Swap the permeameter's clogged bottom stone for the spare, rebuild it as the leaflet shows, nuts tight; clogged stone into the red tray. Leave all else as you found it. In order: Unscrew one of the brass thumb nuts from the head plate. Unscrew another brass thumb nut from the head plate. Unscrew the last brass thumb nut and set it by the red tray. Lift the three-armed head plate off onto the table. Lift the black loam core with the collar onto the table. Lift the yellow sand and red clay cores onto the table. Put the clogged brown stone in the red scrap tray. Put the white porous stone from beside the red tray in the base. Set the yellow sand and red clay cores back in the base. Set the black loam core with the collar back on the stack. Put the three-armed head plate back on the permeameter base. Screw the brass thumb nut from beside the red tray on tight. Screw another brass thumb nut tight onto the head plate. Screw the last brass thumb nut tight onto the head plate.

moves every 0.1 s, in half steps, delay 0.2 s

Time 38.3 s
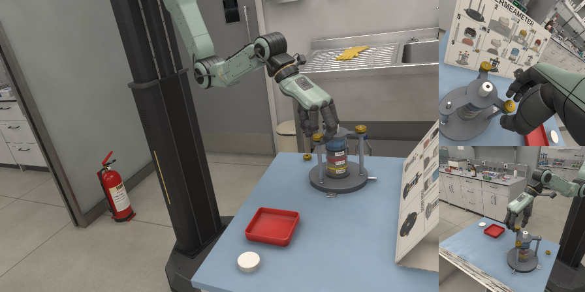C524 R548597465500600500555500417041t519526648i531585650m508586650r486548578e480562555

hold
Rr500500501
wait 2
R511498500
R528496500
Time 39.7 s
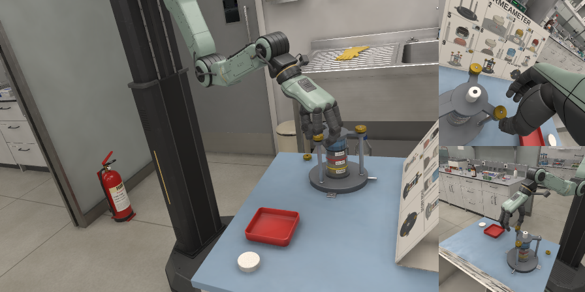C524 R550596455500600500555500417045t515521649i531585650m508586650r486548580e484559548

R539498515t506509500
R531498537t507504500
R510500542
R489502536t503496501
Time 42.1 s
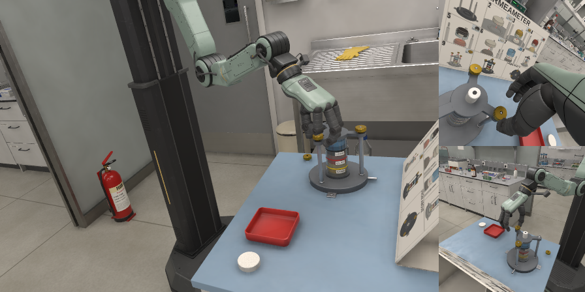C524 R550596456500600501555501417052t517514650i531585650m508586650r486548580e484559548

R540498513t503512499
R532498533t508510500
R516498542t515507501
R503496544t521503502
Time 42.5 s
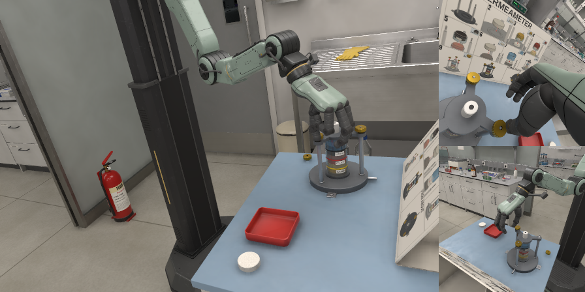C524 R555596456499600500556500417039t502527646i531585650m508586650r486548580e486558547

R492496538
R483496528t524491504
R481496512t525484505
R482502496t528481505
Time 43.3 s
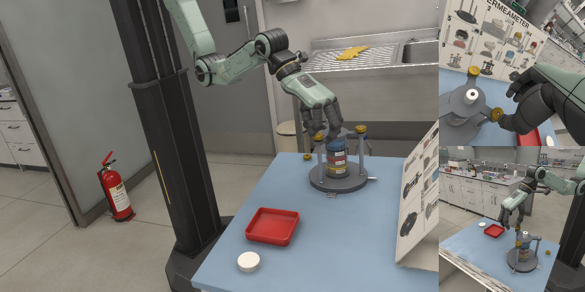C524 R550594456500600500556500417049t530517649i531585650m508586650r486548580e484559547

R539512510t507512500
R534510530t504520500
R515510535t499519500
R493500531t487508500
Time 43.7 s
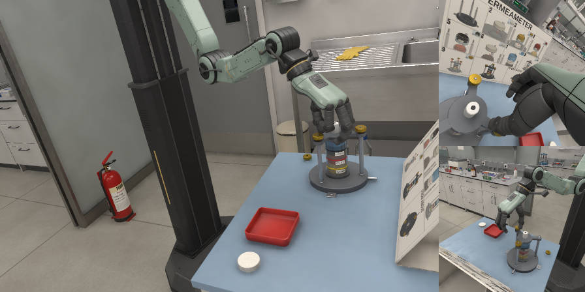C524 R557595458499600502556502417047t539519649i531585650m508586650r486548580e487558547

R473496520t484502500
R464498506t485499500
R465500498t491499500
R468502495t490500500
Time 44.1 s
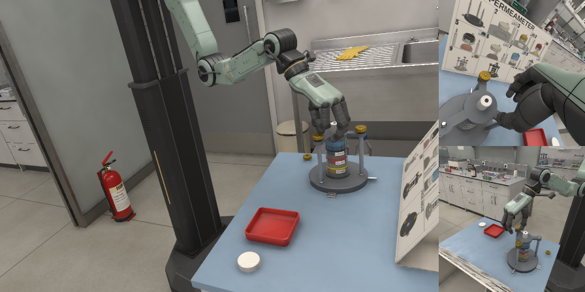C524 R552595462501600500555500417041t527525649i531585650m508586650r486548580e483561552

R477502494t491503499
hold
Rt500501500
R499500502t502500500
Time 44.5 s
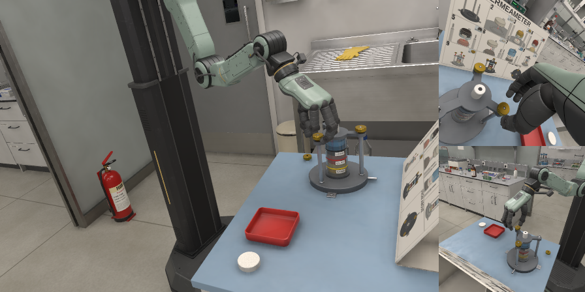C524 R548595461500600500555500417040t517527648i531585650m508586650r486548580e481562553

Rt503500500
Rt502500500
hold
R503502491
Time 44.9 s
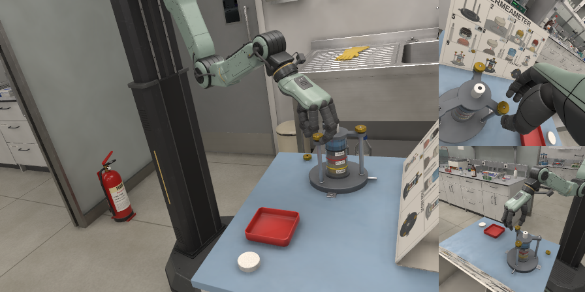C524 R547595461500600500555500417039t519527649i531585650m508586650r486548580e481562553

R508502479
R514500469
R522500463
R531500473t502506500
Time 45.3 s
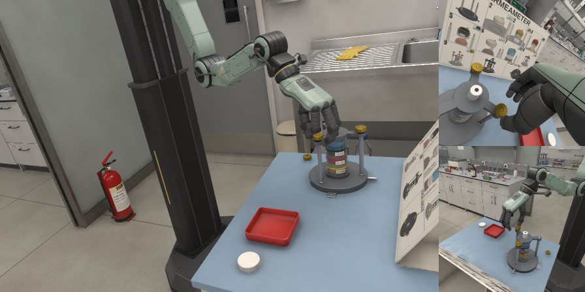C524 R549596457500600501555501417046t517521649i531585650m508586650r486548580e483560550

R540500489t505508500
R539500515t507507500
R531500537t509504500
R513500545t510499501
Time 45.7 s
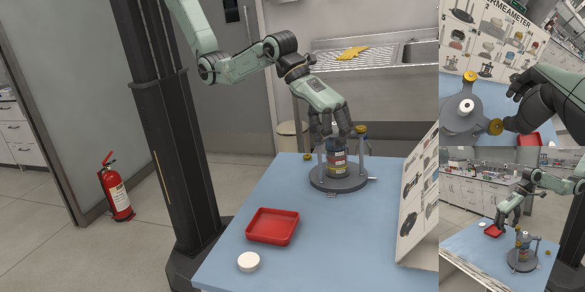C524 R556595455500600500556500417033t515533648i531585650m508586650r486548580e487557546

R491502541t507495501
R472502524t503493501
R463500503t499495500
R465500485t496495500
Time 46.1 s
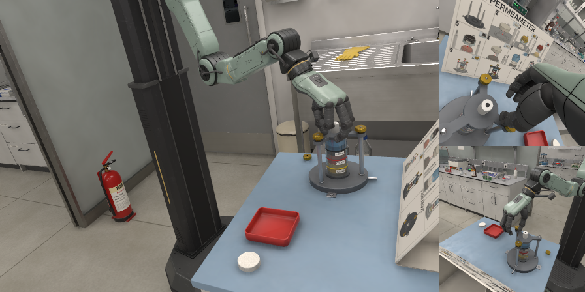C524 R555596462500600500555500417036t525530649i531585650m508586650r486548580e484560552

R470500472t492497500
R487500461t490502500
R508498456t490507499
R529498468t494511499
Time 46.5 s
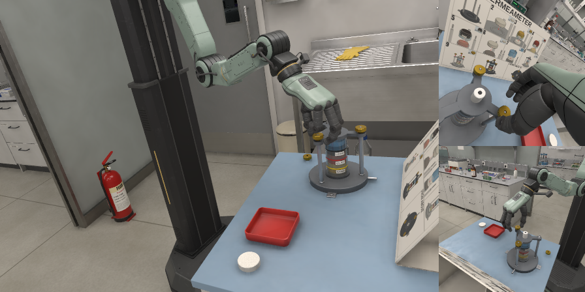C524 R549596457500600501555500417050t519517649i531585650m508586650r486548580e483560550

R541498487t500513499
R540500513t504509499
R530498534t506505500
R512498543t509500501
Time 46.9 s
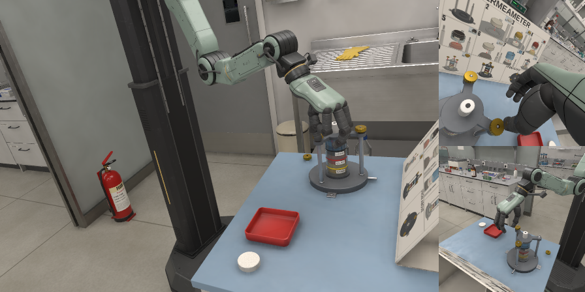C524 R556595455500600500555500417033t512533647i531585650m508586650r486548580e487557546

R490500539t508495502
R472504524t506490502
R460506509t502486502
R461506490t497485502
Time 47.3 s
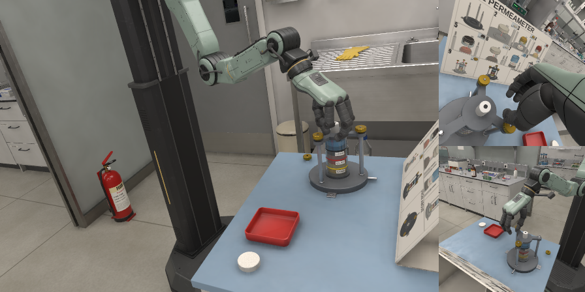C524 R555595462500600500555499417029t525538647i531585650m508586650r486548580e485560551

R465506474t492486502
R480508461t488491501
R504508455t487500500
R527504467t491507499
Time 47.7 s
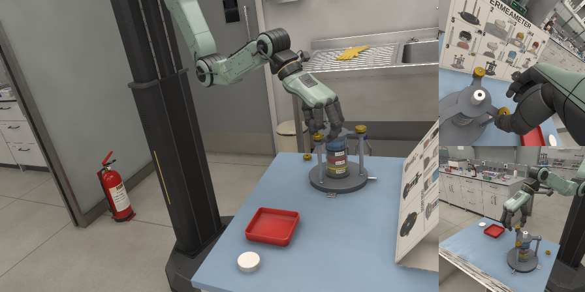C524 R549595459500600501555500416051t524515649i531585650m508586650r486548580e483560550

R540500489t497511499
R540498513t502511500
R532498535t508510500
R518500545t513505501
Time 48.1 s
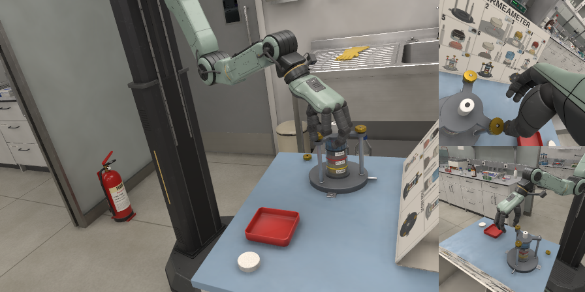C524 R555595454500600500555500417042t507525647i531585650m508586650r486548580e487557546

R500500545t517498502
R477500532t514489503
R461506513t509485504
R457508490t503482504
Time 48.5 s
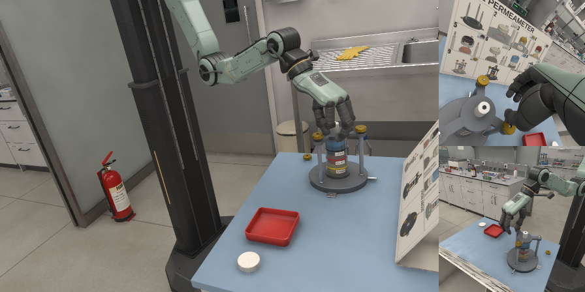C524 R556594462500600499556499417027t523540646i531585650m508586650r486548580e485560551

R465504472t497487502
R485502460t493494500
R510500457t492502499
R530500471t495507499
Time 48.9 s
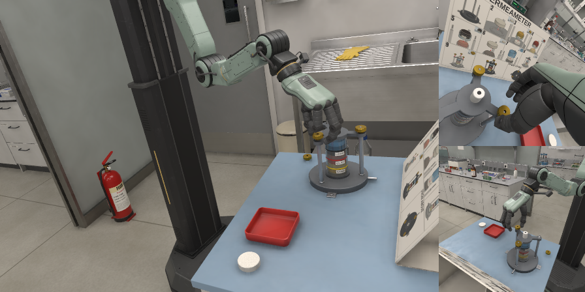C524 R549595458500600500555500417051t524515650i531585650m508586650r486548580e483560550

R541500492t499512499
R539500515t504511500
R534502536t507508500
R516502544t512502501
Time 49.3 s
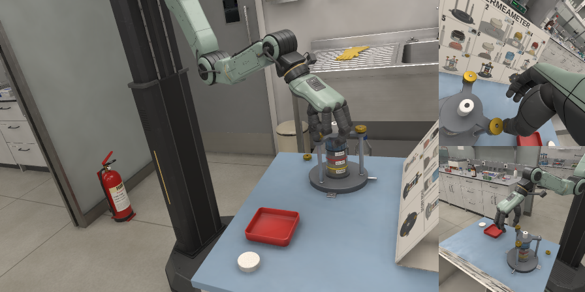C524 R555595454500600500556500417039t510528647i531585650m508586650r486548580e487557546

R491502541t508495501
R471502526t503493501
R462500505t500494501
R459500489t498495501
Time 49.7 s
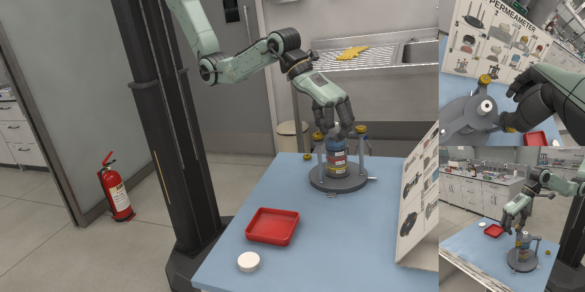C524 R555595462500600500555500417037t524530648i531585650m508586650r486548580e484560551

R461502485t495499500i500499500
R477504500t495505499i500498500m500499500
R500504523t497512498i499495499m500496499r500501498
R509502529t499517497i499492499m500492498r500500496
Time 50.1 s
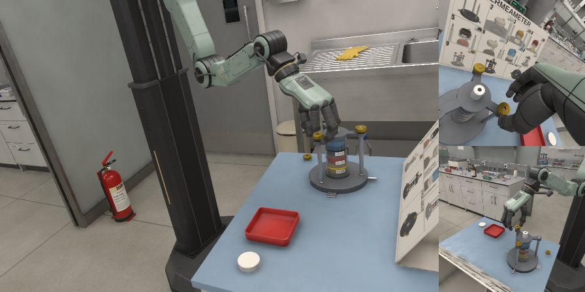C524 R547595461500600500555500417041t521525649i531584650m508586650r486548580e481562553

Rt499500500i500501500m500499500r500500501
Rm500502501r500500502
Rt499493501i501502500m500502501
R501502498t500502500i500496500m500496500
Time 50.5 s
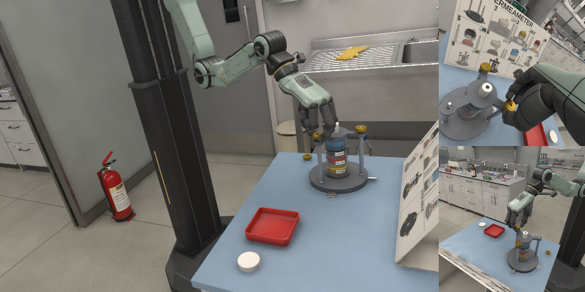C524 R548596465500600500555500417034t519530648i530583650m508583650r486548580e480562555

Rt500504500m500495500
Rt500504500i500496500m500495500
Rt500503500i500496500m500496500
Rt500503500
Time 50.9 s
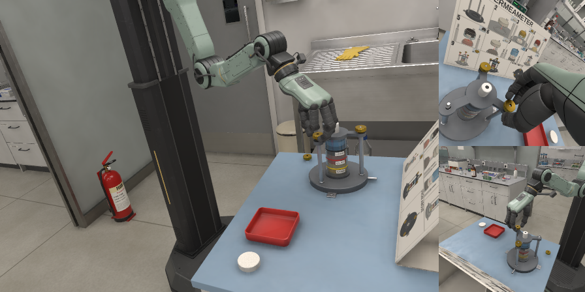C524 R548596465500600500555500417026t520533648i530578650m508578650r486549580e480562555

Rt500503500
Rt501510498i499495499m500495498r500500499
Rt503528490i498486495m499487494r500500496
R500498500t505539483i497481493m499481491
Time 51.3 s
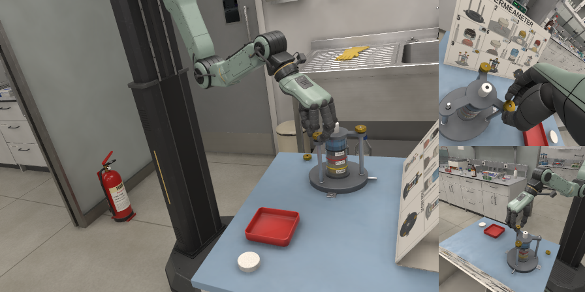C524 R548596465500600500555500417021t520535648i531576650m508576650r486549580e480562555

R500494500t503531487i498484494m499485493r500500496
Rt502528490m500485495r500500497
R500496500t501524491i498486495m500487495r500500497
Rt501520493i498489496m500489496r500501497
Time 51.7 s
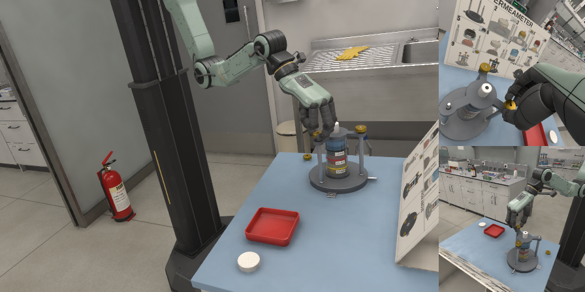C524 R548595465500600500555500417017t521539648i531575650m508574649r486549575e480562555

Rt500515496i499492498m499492497r500501497
Rt499509498i499494499m499495498r500501497
R500494500t499506498i499496499m500496498r500501497
R500486500t499505499i499497499m500497499r500501497
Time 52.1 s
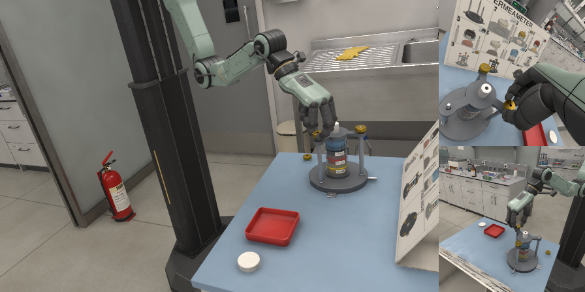C524 R548595465500600500555500417019t520537648i531575650m508574650r486550571e480562555

R500478500t500504499i500498499m500498499r500501498
R500472500t500506499i500497499
R500476500t501510498i499496499m500496499
Rt501511497i499495499m500495498
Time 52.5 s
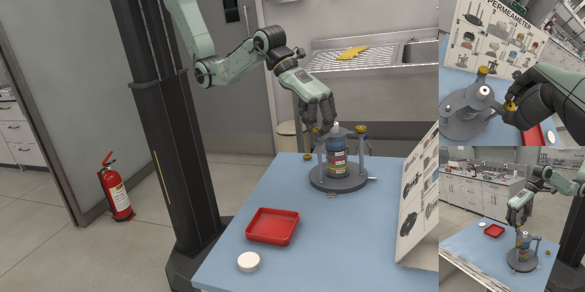C524 R549591465500600500555500417020t519536648i531575650m508575650r486551568e481562554

hold
Ri499494498m500494498r500501499
Rt500508498i499494499
R493498508500496500500
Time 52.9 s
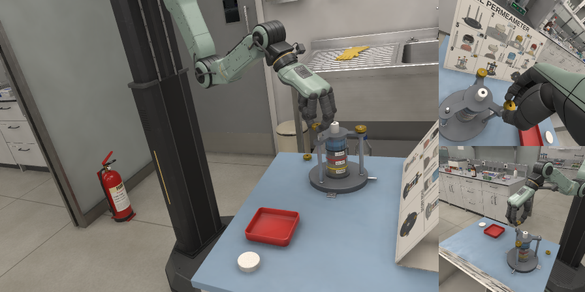C524 R548589465500600500555500417019t520537648i531575650m508575650r486551568e481562554

R483496517500488500500t500509498
R470510529500480500500t500509498i500496499m500496499
R458534540500472500500t500507499i500497499m500497499
R453556547500468500500t500505499i500498499m500498499r500499501
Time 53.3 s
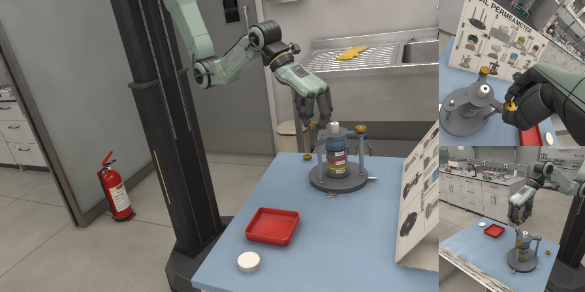C524 R545590468500600500562500422019t519536648i531574650m508574650r486552567e478563556

R453564547500466500500t500504499r500499502
R455568547502466501500t500503499i499499499m500498499r500498503
R456570545502466501500r500499504
R456570544500464500500t500502500m500499500r500499504
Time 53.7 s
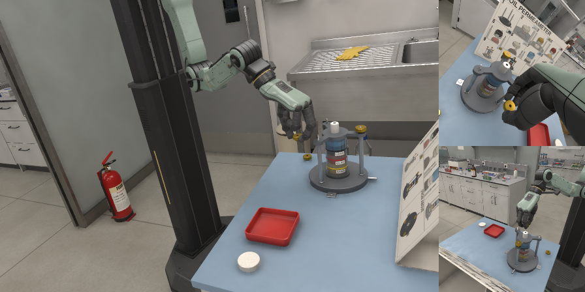C524 R535603479500600500580500440020t519535649i531575650m508575650r486551569e469567567

R459572542500464500500t500506499i500497500m500497500
R460572539502466501500t501510497i500495499m500495498r500500499
R463572537502468501500t501511497r500501497
R469566531500472500500t501507498i499497499m500496498
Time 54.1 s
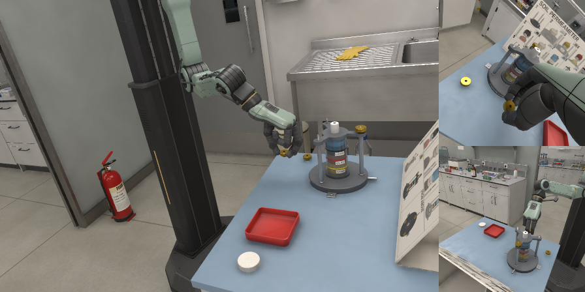C524 R524621489500600500594500466019t519536648i531575650m508574650r486550572e464568574

R476558523500476500500t500505499m500497499r500501498
R486544514500484500500
R493534506502492501500
R499522502
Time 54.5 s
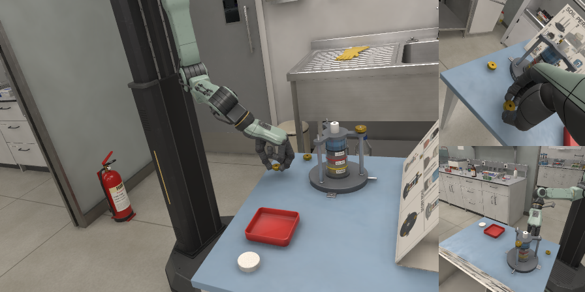C524 R520632493500600500598499481020t520536648i531575650m508574650r486551570e463568576

hold
Rt500505499i500498499m500498499r500499501
hold
Ri500498500
Rt500502500i500499500m500499500
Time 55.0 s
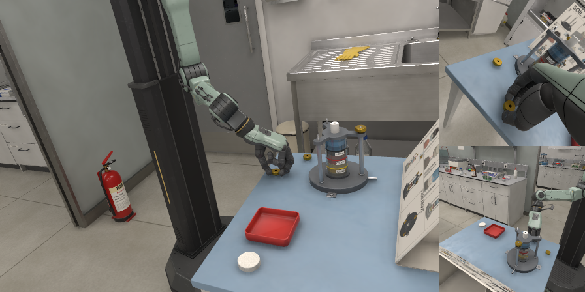C524 R520635494500600500598500482020t520535649i531575650m508574650r486550570e463568575

R500502500500498500500t500499500i499500500m500499500r500501499
Ri500501500m500501500
R500502500500502500500t500499500
Rt500499500i500501500m500502500
R500500500500498500500t500498500i500502500m500502500
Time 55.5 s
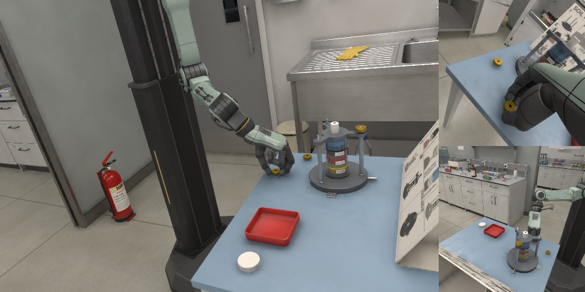C524 R520635494500600500598500482022t520534649i531576650m508575650r486551569e463568575

R500488500500498500500t500494500i500506500m500506500r500499501
R498468499498504499500t500492500i500507500m500507500r500498505
R501456498500514500500t500496500r500499506
R503454499500526500500r500499507
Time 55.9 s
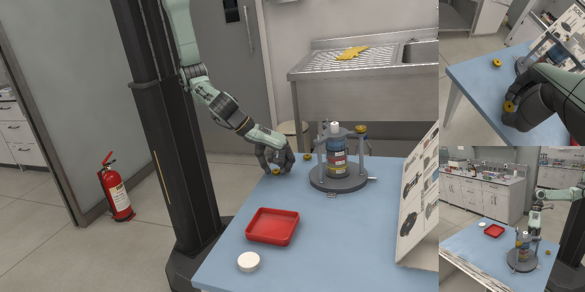C524 R520631493500600500598500481032t519529649i531581650m508581650r486550571e463568576

R508454496500534500500t500501500r500499506
R510456495500536500500
R515458495500536500500
R517458494500536500500
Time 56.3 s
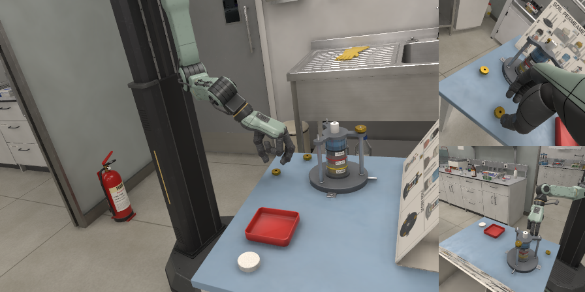C524 R522620493500600500590500456036t519528649i531583650m508583650r486548579e461569581

R520460492500536500500
R523462489500538500500
R526462488500538500500
R528464487498536499500
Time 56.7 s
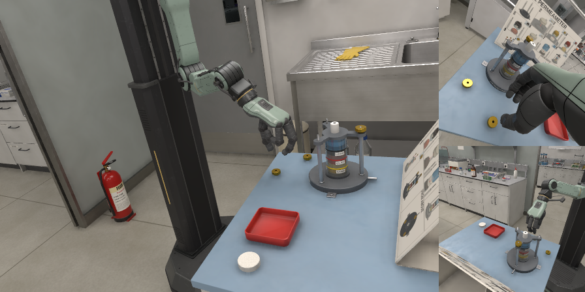C524 R526611491500600500573500432036t519528649i531584650m508583650r486548579e461569582

R528466487498536499500
R531468486500536500500
R533470485500536500500
R533474485500536500500
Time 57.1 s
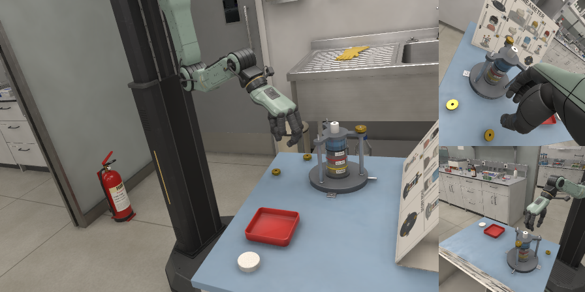C524 R532605488500600500555500416036t519528649i531584650m508583650r486548579e464569579

R533474485500536500500
R535474485500536500500
R536476483500536500500
R536478483500536500500
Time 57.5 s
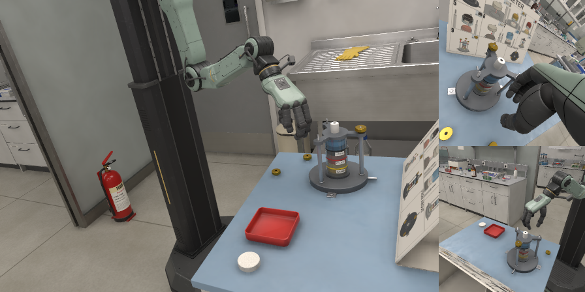C524 R539599484500600500529500404036t519528649i531584650m508583650r486548579e471568573

R539478482500536500500
R539478482500536500500
R539480482500536500500
R539482482500536500500
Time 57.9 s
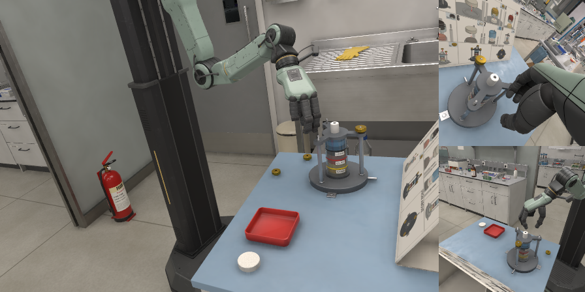C524 R548594481500600500502500400036t519528649i531584650m508583650r486548579e482565565

R539484482499536502500
R541486481499536502500
R541486481500536500500
R541488481500536500500
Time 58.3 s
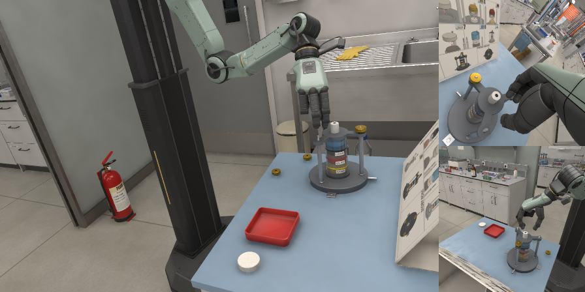C524 R557590476500600500470500404036t519528649i531584650m508583650r486548579e495559557

R539490480500536500500
R541490481500536500500
R541492481500536500500
R541496481500536500500
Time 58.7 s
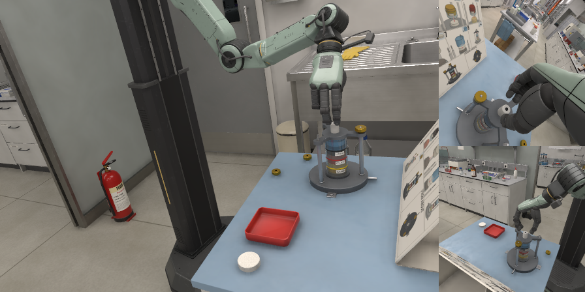C524 R566588472500600500445500417036t519528649i531584650m508583650r486548579e509549550

R539500482500532500500
R534502483500528500500
R531506486500526500500
R523514489501524498500
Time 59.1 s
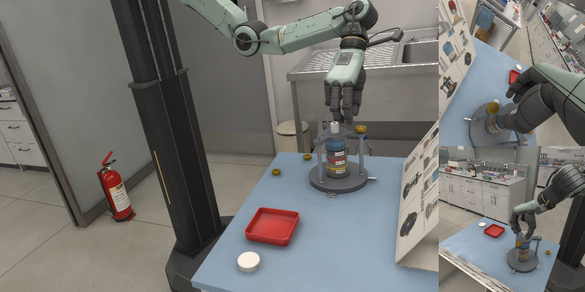C524 R573589468499600500428499431036t519528649i531584650m508583650r486548579e522536542

R515524493501520498500
R508530496500516500500
R504528500
R502524501
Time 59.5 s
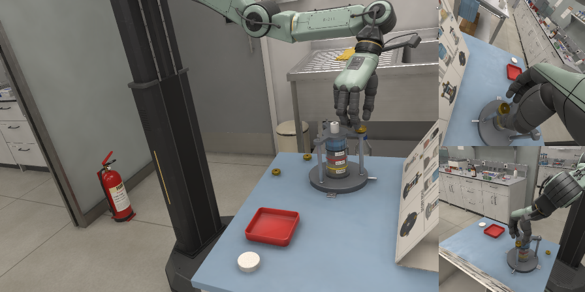C524 R577594467499600500417500444036t519528649i531584650m508583650r486548579e530522536

R500514500
R500504500
hold
Rt500503500i500498500m500497500
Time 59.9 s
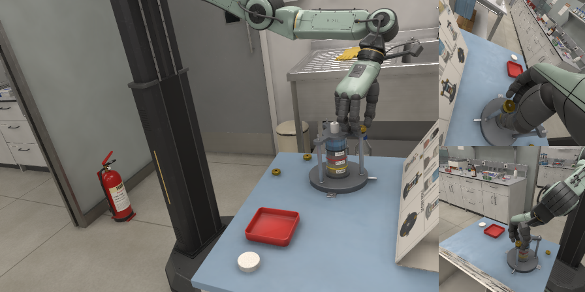C524 R577597467500600500417500444036t519528649i531584650m508583650r486548579e532520535

Rt500505500i500495500m500495500
Rt500505500m500495500
Rt500504500i500495500m500495500
Rt500504500i500495500m500495500
